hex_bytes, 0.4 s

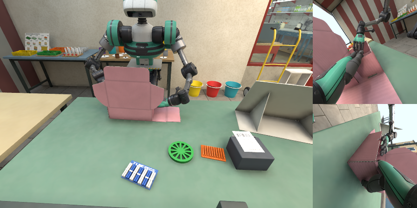R -266 489 737, -7 82 -57, 100 2 -8, 4, tips 13 43 123, 22 62 125, 5 62 124, -12 62 122, -27 62 109. L -24 508 740, -44 88 17, 89 45 -1, 28, tips 50 -105 74, 27 -143 97, 4 -153 102, -17 -144 97, -40 -123 84. Base. Camera 1297, 0 53 85, 100 -1 0

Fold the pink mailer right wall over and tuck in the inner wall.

7EA8208247E27E381AFFF7E67AC85080383A828800822817800800800800800800800800800800800800B1980080080080080080080080080080080080080380880C800800800
